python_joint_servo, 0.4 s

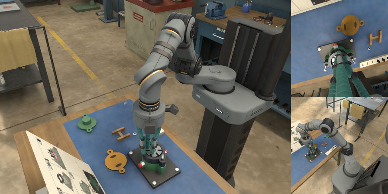R joints 34 -64 33 85 -21 74 -19, 541 116 951, 0 0 -100, 47 -88 0, 19. Torso joints 721. Base. Camera 863 566 1580, -46 -67 -59, -83 55 2
arm.servo_j([0.600, -1.124, 0.568, 1.477, -0.358, 1.293, -0.332])
arm.gripper.move(0.019)
torso.move(0.721)
base.move(0.000, 0.000, 0.000)

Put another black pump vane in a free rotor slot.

arm.servo_j([0.589, -1.113, 0.525, 1.476, -0.387, 1.346, -0.354])
arm.gripper.move(0.020)
